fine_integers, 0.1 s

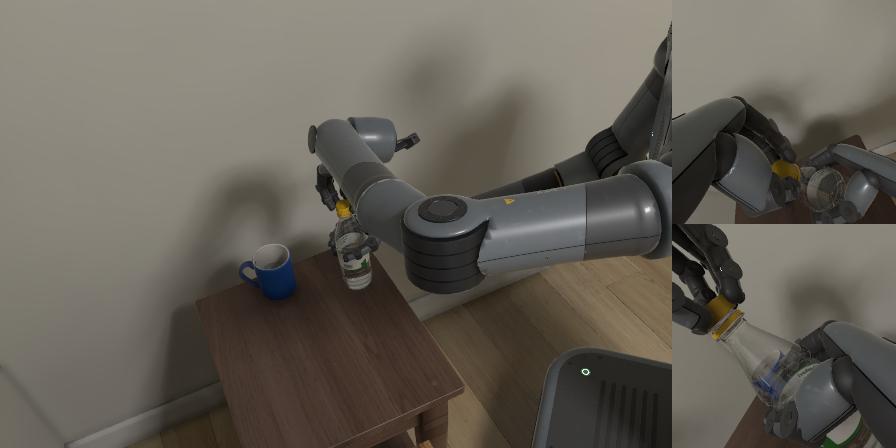R 642 53 112, 51 84 -18, 86 -52 0, 28, tips 17 22 122, 25 67 124, 6 67 124, -15 75 120. L 623 29 221, 3 5 -100, -85 53 0, 19, tips 16 -30 123, 25 -61 124, 6 -71 125, -14 -60 121. Camera 205 855 987, 36 -66 -66, -92 -38 -13
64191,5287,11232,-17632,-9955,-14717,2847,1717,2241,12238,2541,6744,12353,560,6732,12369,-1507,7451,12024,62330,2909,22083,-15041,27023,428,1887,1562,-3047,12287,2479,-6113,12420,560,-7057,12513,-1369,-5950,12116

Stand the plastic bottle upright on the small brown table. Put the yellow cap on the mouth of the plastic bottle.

64233,5277,11204,-17629,-9944,-14672,1373,1917,4541,11638,2543,5466,12065,560,6065,12145,-1611,7110,11961,62387,2994,22063,-13729,28028,213,1998,1568,-3007,12264,2474,-6141,12375,560,-7126,12487,-1369,-6150,12116
